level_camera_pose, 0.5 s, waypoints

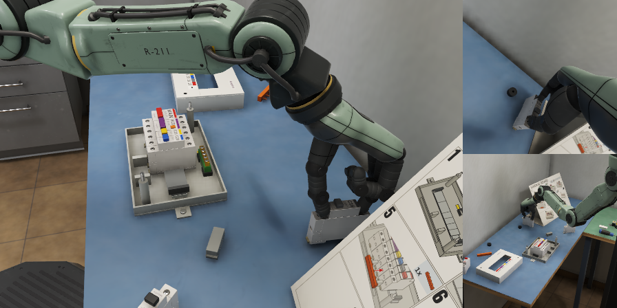R 173 370 375, 4 98 -21, 99 -1 15, 25, tips 19 23 149, 20 81 150, 8 52 87, -13 48 77. Base. Camera 451, 2 61 79, 100 -3 0
R543592344504598479599499515025t500500500i500500500m500500500r500500500 B500500500

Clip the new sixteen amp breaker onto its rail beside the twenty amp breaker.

R518587357505598479598500520010t502521496i503479494m500500494r500500495
